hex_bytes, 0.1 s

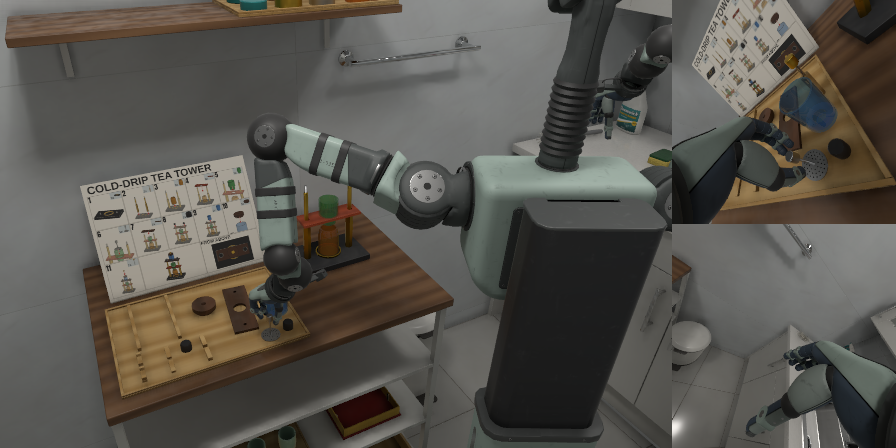R 611 451 1179, 0 100 0, 1 0 100, 81, tips 13 -10 103, 18 89 104, 3 90 105, -11 90 102. L -147 815 936, -1 100 0, 78 1 -63, 26, tips 13 -20 105, 20 -59 105, 5 -59 105, -8 -34 56. Base. Camera 879, 0 52 85, 100 0 0

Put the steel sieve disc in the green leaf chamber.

800800800800800800000800800800800800800800800800800800800800800800800800800B647FE7D67FF8008008008018167FC800800800800800800
